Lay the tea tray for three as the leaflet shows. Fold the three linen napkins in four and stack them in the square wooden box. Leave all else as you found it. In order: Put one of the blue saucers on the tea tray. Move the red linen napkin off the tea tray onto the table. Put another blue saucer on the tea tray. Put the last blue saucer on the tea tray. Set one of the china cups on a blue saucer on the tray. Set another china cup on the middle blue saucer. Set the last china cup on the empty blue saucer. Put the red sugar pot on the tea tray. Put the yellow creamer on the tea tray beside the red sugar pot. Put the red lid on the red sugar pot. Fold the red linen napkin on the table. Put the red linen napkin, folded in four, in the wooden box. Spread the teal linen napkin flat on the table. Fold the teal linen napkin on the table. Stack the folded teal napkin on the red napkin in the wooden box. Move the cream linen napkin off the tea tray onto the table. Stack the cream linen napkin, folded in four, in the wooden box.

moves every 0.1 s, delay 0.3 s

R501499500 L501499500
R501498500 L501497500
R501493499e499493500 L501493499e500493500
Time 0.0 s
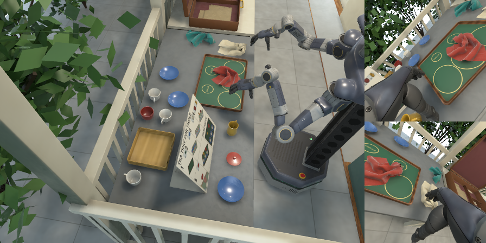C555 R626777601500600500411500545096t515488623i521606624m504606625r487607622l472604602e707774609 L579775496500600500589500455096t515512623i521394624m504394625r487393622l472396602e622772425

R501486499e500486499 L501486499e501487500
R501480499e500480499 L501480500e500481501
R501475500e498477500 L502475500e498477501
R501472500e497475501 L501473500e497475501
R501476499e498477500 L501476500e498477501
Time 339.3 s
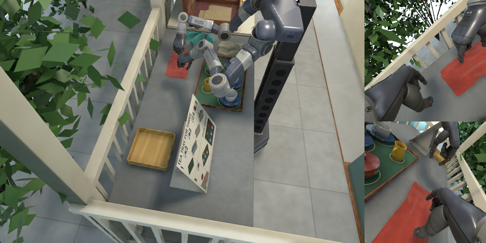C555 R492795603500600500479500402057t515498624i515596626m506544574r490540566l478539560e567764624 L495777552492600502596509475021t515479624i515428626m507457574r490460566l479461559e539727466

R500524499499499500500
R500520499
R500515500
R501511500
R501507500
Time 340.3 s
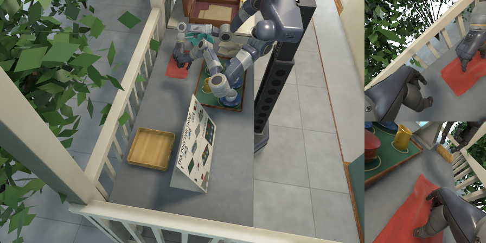C555 R492811602500600499480499402057t515498624i515596626m506544574r490540566l478539560e569766624 L495777552492600502596509475021t515479624i515428626m507457574r490460566l479461559e539727466

hold
R501500500
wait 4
R501500501
hold
R501500500
hold
hold
R501500500t500502500i500498500
R501500499t500505501i500496501m500500499l500500499
Rt500510501i500492501m500500497r500500497l500500498
R501500498t500512501i500490501l501500497
Rm500500497r500500497
R501501498t501508500i501495500m500500497r500500497l501501497
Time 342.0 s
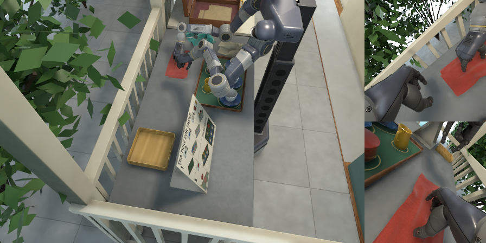C555 R492811602500600499480499402053t515500625i515592626m506544573r490540565l478539559e569765623 L495777552492600502596509475021t515479624i515428626m507457574r490460566l479461559e539727466

Rt501507500i501496500m500500497r500500497
R500501498t501507500i501496500m500500497r500500497l500500498
Rt500508499i500495499m500500497r500500497l500500498
R501501499t500508499i500495499m500500497l500500498
R501501499t500510499i500492499m500500497r500501498l500501498
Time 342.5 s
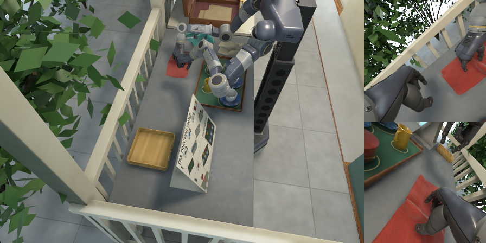C555 R491811601500600499480499402039t515509625i516583627m506544568r490540560l479540555e569765623 L495777552492600502596509475021t515479624i515428626m507457574r490460566l479461559e539727466

R501501498t500509499i500493499
R501501498t500504500i500497500m500500501r500500501l500500501
Rt500497500i500504500m500500506r500499504l501499504
Rt500493500i500508500l500499503
Rt500493501m500500506r499500507l501498503
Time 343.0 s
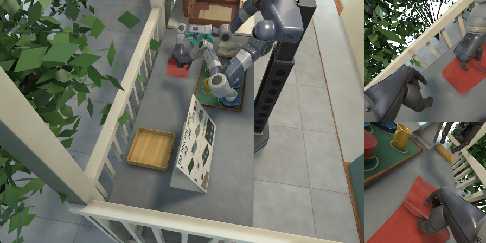C555 R491811600500600499480499402024t515520624i516573625m506544565r491541558l479541553e569765623 L495777552492600502596509475021t515479624i515428626m507457574r490460566l479461559e539727466

Rt500493501m500500505r499501504l500498503
Rt500494501r500501503
Rt500495500r500500501l500500502
Rt500496500
Rt500499500l500501501
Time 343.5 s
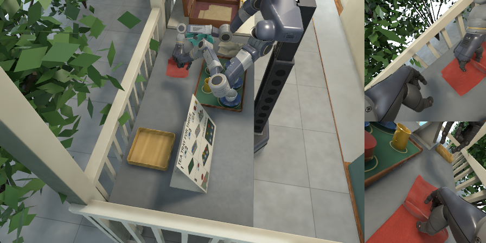C555 R491811599500600499480499402035t515512625i516581625m506544574r490540565l479538558e569765623 L495777552492600502596509475021t515479624i515428626m507457574r490460566l479461559e539727466

R501501500t501506500i500495500m500500499l500501500
R501501499t501511499i500491499m500500497r500500497l501501498
R501501498t500512499i500490499
R501501498t500511499i500492499m500500497r500500497l501500497
R501501498t500509499i500493500m500500497r500500497
R501500498t501508499i501494500m500500497l500500498
R501500498t501507499i501494499m500500497r500500497l500500498
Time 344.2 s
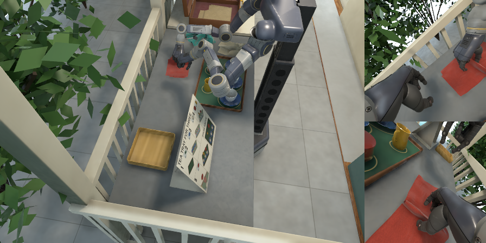C555 R491811599500600499480499402021t515521624i516571624m506544571r490540563l479539557e568765623 L495777553492600502596509475021t515479624i515428626m507457574r490460566l479461559e539727466

R501500498t500506499i500494499m500500497r500500497l500501498
R501500498t500505499i500495499m500500497l500501498
R501500498t500504500m500500497r500501497l500501498
R501499498t500504500i500497500m500500497l500501498
R501499498i500497500m500501498
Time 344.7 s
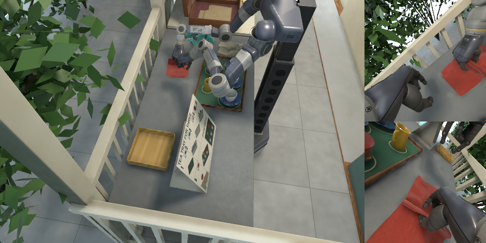C555 R491812598500600499480499402008t516531622i516563624m506544567r490540559l479540554e568765622 L495777552492600502596509475021t515479624i515428626m507457574r490460566l479461559e539727466

R501499498t500504500i500497500m500501498r500501499l500501499
R500499498t499496502i499504502m500499511r500500509l501498508
Rt499497501i499503501m500499511
R501500499t500503500i500497500m500500507r500500505l500499505
R501500499t500497501i500501501m500500502r500500502l500500502
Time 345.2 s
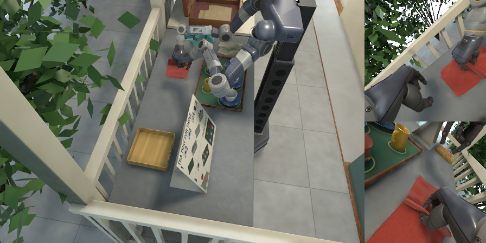C555 R491812596500600499480499402002t516535623i516560624m506544565r490541559l479541553e568765622 L495777552492600502596509475021t515479624i515428626m507457574r490460566l479461559e539727466

Rt500496501m500500501
Rt499494501
hold
Rt499496501i499501500
hold
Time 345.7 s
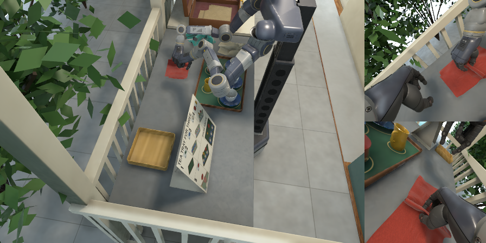C555 R490811596500600499480499402006t515532624i516562626m506543574r490540566l479539559e568765622 L495777552492600502596509475021t515479624i515428626m507457574r490460566l479461559e539727466

Rt500503501i500495500
Rt500505500i501494500
Rt500506500i501493500
Rt500507500i501493500
Rt500506500i500494500
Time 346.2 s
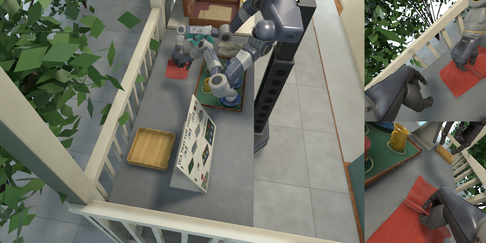C555 R490811596500600499480499402003t515533625i516558626m506543574r490540566l479539559e568765622 L495777552492600502596509475021t515479624i515428626m507457574r490460566l479461559e539727466

Rt500507499i501493498
Rt500508499i501492498
Rt500507499i500496499
Rt501510497i501492497m500500499r500500499l500500499
Rt501514495i502487495m500500497r500500497l500500497
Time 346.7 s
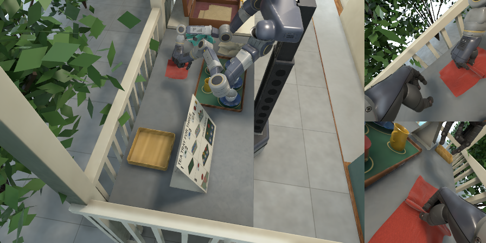C555 R490811596500600499480499402000t515537626i516552626m506543574r490540566l479539559e568765622 L495777552492600502596509475021t515479624i515428626m507457574r490460566l479461559e539727466

Ri502485495l501500497
Rm500500497r500500497
Rm500500497r500500497l501501498
Rm500500497l500500498
Rm500500497r500500497l500500498
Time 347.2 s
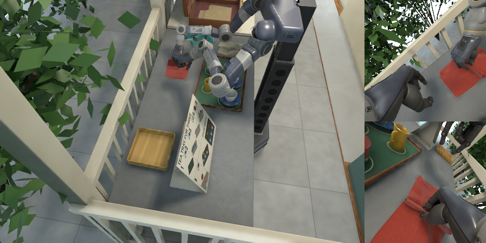C555 R490811596500600499480499402000t515538625i516553626m506543571r491540563l479539557e568765622 L495777552492600502596509475021t515479624i515428626m507457574r490460566l479461559e539727466

Rm500500497l500500498
R502500501m500500497r499500497l500501498
R502498501m500500497l500501498
R501495500r500501498l500501498
R501491500m500501498
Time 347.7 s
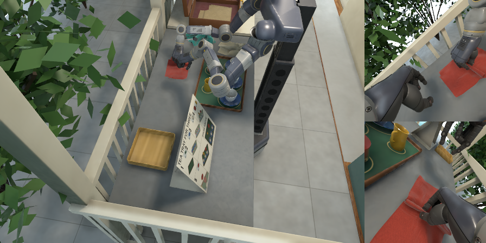C555 R490811596500600499480499402000t515538625i516552626m506543566r490540559l479540553e568765622 L495777552492600502596509475021t515479624i515428626m507457574r490460566l479461559e539727466

R501488500l500501499
R501486501m500501499r499501499
R501484501
R501481500r499502499
R501480500
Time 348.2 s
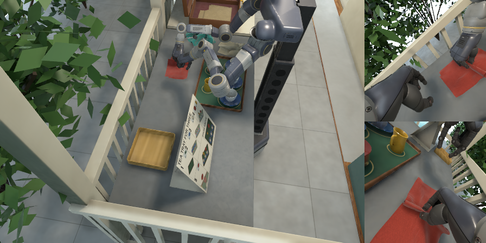C555 R490806596500600499480499402000t515538625i516552626m506545563r490541557l478541551e568765622 L495777552492600502596509475021t515479624i515428626m507457574r490460566l479461559e539727466

R501479500
R501477501
R501476501
R501476500
R501475500
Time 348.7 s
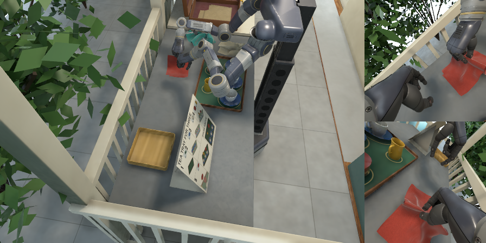C555 R490795596500600499480499402000t515538625i516552626m506545563r490543556l478541551e566764622 L495777552492600502596509475021t515479624i515428626m507457574r490460566l479461559e539727466

R501473500
R501473500
R501473500
R502474501
R502475501
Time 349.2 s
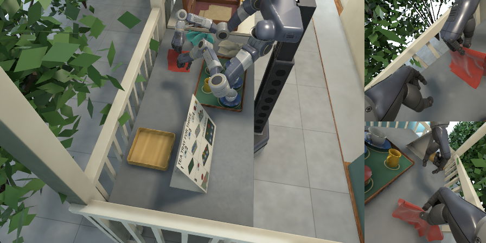C555 R490781596500600499480499402000t515538625i516552626m506545563r490543556l478541551e562761622 L495777552492600502596509475021t515479624i515428626m507457574r490460566l479461559e539727466

R501477501
R501483500
R501490500
R501494500
hold
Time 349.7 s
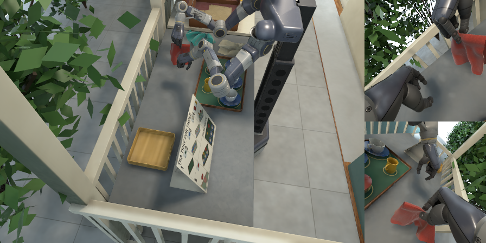C555 R491769596500600499480499402000t515538625i516552626m506545563r490543556l478541551e558757623 L495777552492600502596509475021t515479624i515428626m507457574r490460566l479461559e539727466

hold
hold
hold
hold
hold
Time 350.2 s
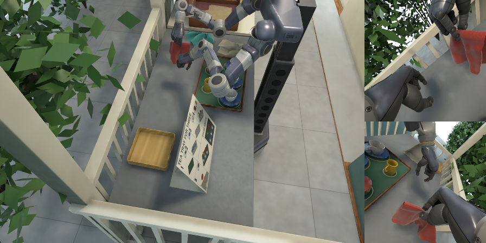C555 R491768596500600499480499402000t515538625i516552626m506545563r490543556l478541551e557756623 L495777552492600502596509475021t515479624i515428626m507457574r490460566l479461559e539727466

hold
hold
hold
hold
hold
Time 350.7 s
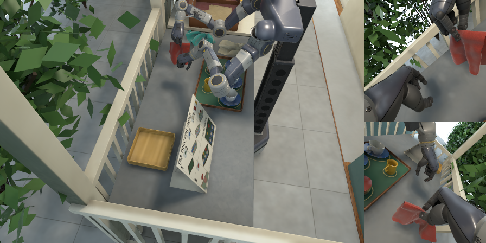C555 R491768596500600499480499402000t515538625i516552626m506545563r490543556l478541551e557756623 L495777552492600502596509475021t515479624i515428626m507457574r490460566l479461559e539727466

hold
hold
hold
hold
hold
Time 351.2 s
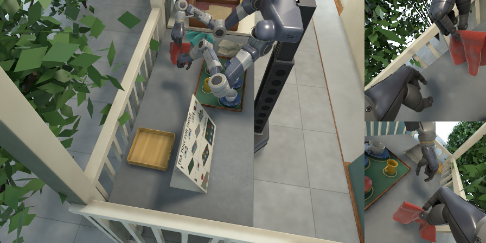C555 R491768596500600499480499402000t515538625i516552626m506545563r490543556l478541551e557756623 L495777552492600502596509475021t515479624i515428626m507457574r490460566l479461559e539727466

hold
hold
Re500499514
Re501497526
Re501495528
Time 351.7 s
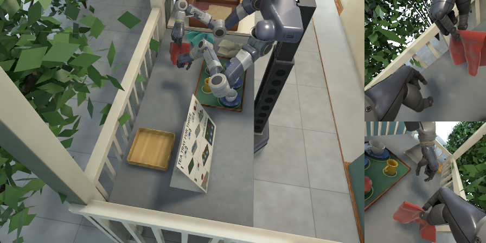C555 R491768596500600499480499402000t515538625i516552626m506545563r490543556l478541551e557756623 L495777552492600502596509475021t515479624i515428626m507457574r490460566l479461559e539727466

Re500493528
Re500491528
Re500489527
Re500487527
Re499485527
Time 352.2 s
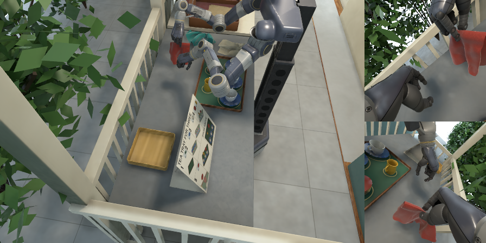C555 R491768596500600499480499402000t515538625i516552626m506545563r490543556l478541551e558753637 L495777553492600502596509475021t515479624i515428626m507457574r490460566l479461559e539727466

Re499483526
Re499481525
Re499478524
Re498476523
Re498474521
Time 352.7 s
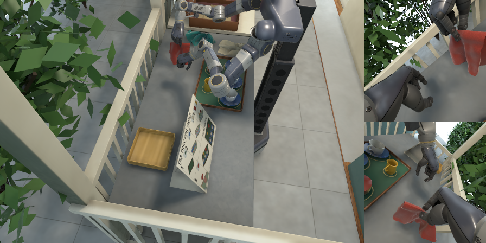C555 R491768596500600499480499402000t515538625i516552626m506545563r490543556l478541551e558745652 L495777553492600502596509475021t515479624i515428626m507457574r490460566l479461559e539727466

Re497472519
Re497471517
Re497471514
Re497468512
Re497466510
